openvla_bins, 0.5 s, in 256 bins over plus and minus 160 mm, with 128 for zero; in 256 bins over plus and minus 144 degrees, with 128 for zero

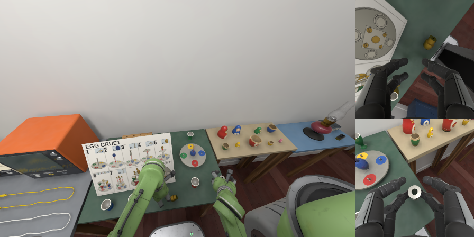R 234 311 627, 27 6 96, 92 26 -28, 34, tips 18 -25 146, 18 25 147, -18 15 149, -18 -15 149. L -85 365 571, 0 72 69, 60 55 -58, 27, tips 18 22 146, 18 -22 146, -18 -22 146, -18 22 146. Base. Camera 1538, 0 -73 -69

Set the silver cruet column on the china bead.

88 53 131 128 124 125 70 128 128 128 128 128 128 128 128 128 128 128 128 128 128 128 128 128 128 55 128 128 128 128 128 128 128 128 128 128 128 128 128 128 128
